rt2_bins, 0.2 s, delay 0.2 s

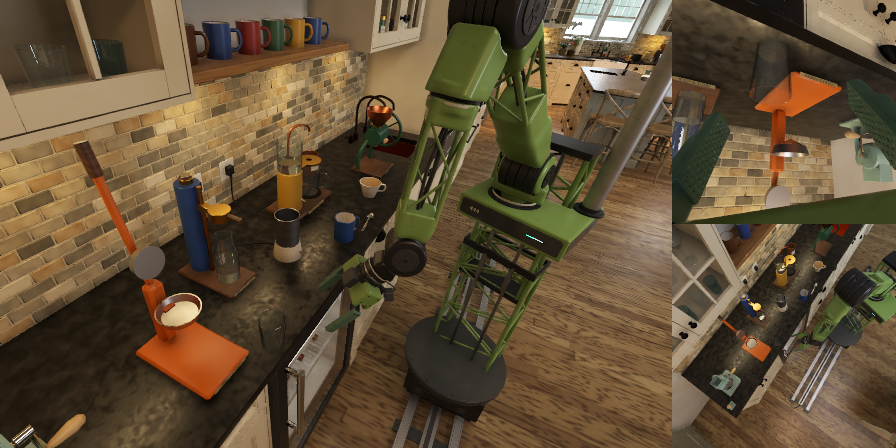R 830 -68 183, 48 -43 -76, 47 86 -19, 104. Base. Camera 1228 359 816, -57 -60 -56, -75 65 6

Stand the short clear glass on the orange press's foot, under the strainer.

0 135 122 108 131 114 104 0 128 128 128
